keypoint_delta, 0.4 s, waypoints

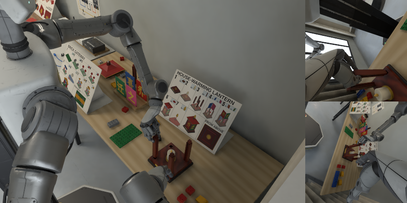R 53 698 347, 52 85 -4, -17 15 97, 104, tips 9 -10 133, 25 112 135, 7 113 135, -11 113 131. L 19 850 694, 38 80 -46, 75 2 66, 5, tips 16 -36 134, 17 -65 135, 7 -48 68, -12 -46 60. Base. Camera 1031, 1 67 74, 100 -1 0

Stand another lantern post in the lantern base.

R500500500500500500500500500t500500500i500500500 L500508501496498495504498502t503473489i505526489m500500500r500500500 B500500500
